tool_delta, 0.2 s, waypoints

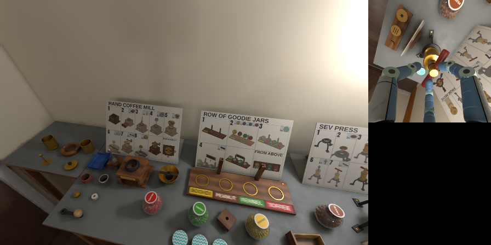R 746 475 215, 0 100 1, 17 -1 99, 40, tips 0 -28 147, 25 13 146, -25 13 145. Base. Camera 707, 0 64 77, 100 0 0

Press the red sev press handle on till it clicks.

R500499511502501500501t500500500i499502502m500503502 B500500500
